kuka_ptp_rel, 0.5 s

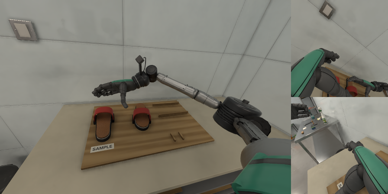R joints 85 58 -67 89 132 -60 8, 538 -123 1033, -42 71 -57, 86 51 0, 96, tips 15 -36 106, 21 130 107, 4 131 108, -12 130 105, -30 124 85. L joints 57 35 -4 101 86 -73 61, 566 156 1194, -3 -97 -23, -100 2 3, 96, tips 15 12 123, 21 -106 124, 4 -106 125, -13 -107 122, -28 -104 102. Torso joints 203. Head -31 21. Camera 159 -48 1276, 72 -49 -49, -51 -85 9

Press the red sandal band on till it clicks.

END
